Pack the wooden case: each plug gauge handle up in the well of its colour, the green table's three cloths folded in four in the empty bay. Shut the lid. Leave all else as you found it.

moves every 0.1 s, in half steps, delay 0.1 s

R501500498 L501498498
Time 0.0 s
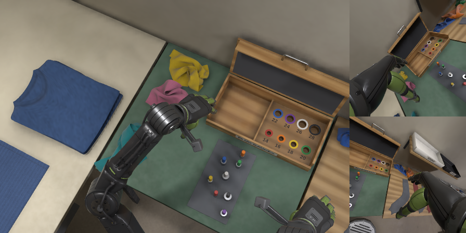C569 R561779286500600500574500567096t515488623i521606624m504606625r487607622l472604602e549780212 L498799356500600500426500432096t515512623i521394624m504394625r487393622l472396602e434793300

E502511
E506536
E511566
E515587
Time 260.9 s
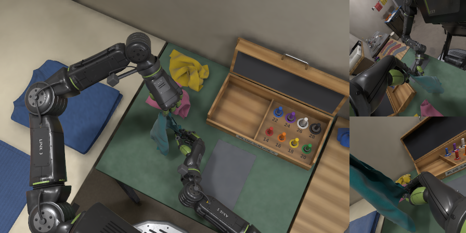C569 R483847362441534573578500562000t515540624i521554625m504552625r487550622l472551609e548841263 L474794364500600500438500578000t515444620i524443627m505461621r487453622l473451609e394768361

hold
Rt504532482
hold
hold
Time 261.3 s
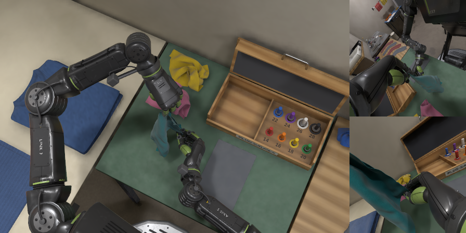C569 R483847362441534573578500562000t516546623i524554626m505549625r487547622l472549610e548841263 L474794364500600500438500578000t515444620i524443627m505461621r487453622l473451609e394768361

hold
hold
hold
hold
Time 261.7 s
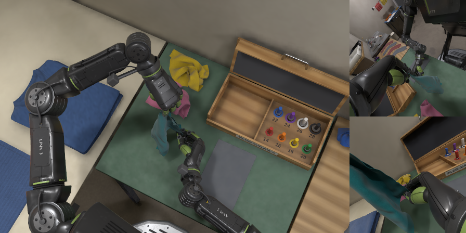C569 R483847362441534573578500562000t516546623i524554626m505549625r487547622l472549610e548841263 L474794364500600500438500578000t515444620i524443627m505461621r487453622l473451609e394768361

hold
R501492494499498498500 L496498498
R503484491497494495500 L490500500
R508476487493490493500 L484502501
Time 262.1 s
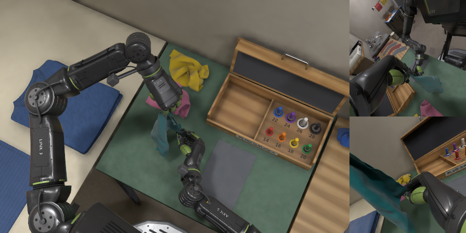C569 R483847362441534573578500563000t516546623i524554626m505549625r487547622l472549610e549840263 L474794364500600500438500578000t515444620i524443627m505461621r487453622l473451609e394768361

R512470482492488491500 L479504502500502500500
R515462480489484488500 L475506503
R515460480488482486500e548434511 L471508503500502500500
R514458478489482483500 L469506504500502500500
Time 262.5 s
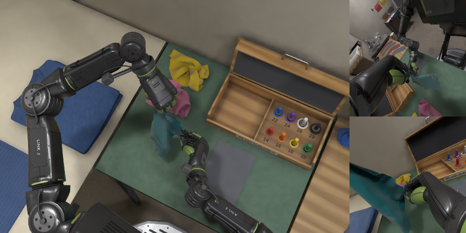C569 R485841359438544565572499570000t516546623i524554626m505549625r487547622l472549610e556832263 L469795365500600500439500579000t515444620i524443627m505461621r487453622l473451609e391770361

R514460478490482482500 L469506504501502502500
R513460479490482482500 L471506503501504502500e483500497
R511458480490482482500 L471508503e481502496
R510458479490482482500i495478490 L471510503500502500500e478506496
